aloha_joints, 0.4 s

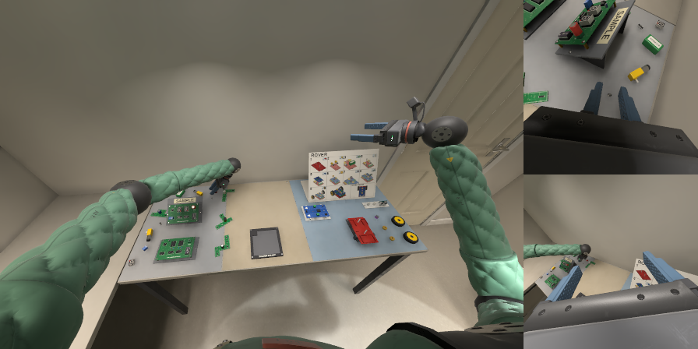R joints 7 47 20 126 -99 66 -13, 676 -435 531, 74 58 -34, 61 -79 -1, 110. L joints 66 18 -92 60 52 -109 -31, 878 203 76, -17 68 -71, 97 24 -1, 30. Torso joints 924. Base. Camera 149 -15 840, 74 -8 -67, -11 -99 0
[1.150, 0.311, -1.604, 1.047, 0.906, -1.904, -0.540, 0.27, 0.129, 0.823, 0.349, 2.208, -1.723, 1.153, -0.234, 1.00, 0.924, 0.000, 0.000, 0.000]

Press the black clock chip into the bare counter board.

[1.126, 0.249, -1.626, 0.919, 0.875, -1.879, -0.558, 0.27, 0.129, 0.822, 0.349, 2.210, -1.724, 1.153, -0.232, 1.00, 0.924, 0.000, 0.000, 0.000]
